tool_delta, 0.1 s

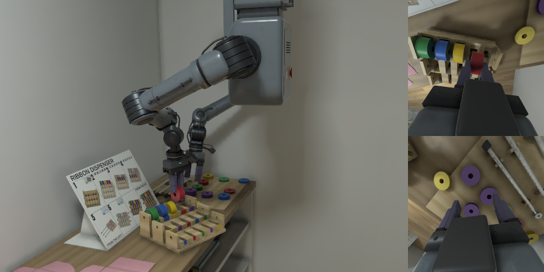R -70 567 1840, -15 98 -13, -58 1 81, 76. L -122 523 1551, 2 100 2, 71 -3 71, 26. Base. Camera 677, -1 20 98, 100 3 0

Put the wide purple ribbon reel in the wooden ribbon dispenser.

R488527510499484503500 L497496511502499500475 B500500500
